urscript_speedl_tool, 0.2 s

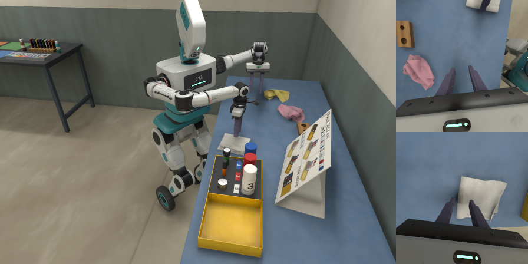R 205 843 1215, 0 100 0, -38 0 -93, 45. L 336 720 1464, 0 99 -14, -100 0 1, 42. Base. Camera 888, -1 57 82, 100 1 0

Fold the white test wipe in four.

speedl(in_tool([0.000, -0.001, 0.022, 0.00, 0.00, 0.00]), a=5) # right
rq_move(165) # right
speedl(in_tool([-0.003, 0.000, -0.001, 0.00, 0.00, 0.00]), a=5) # left
rq_move(172) # left
set_base([0.000, 0.000, 0.00])
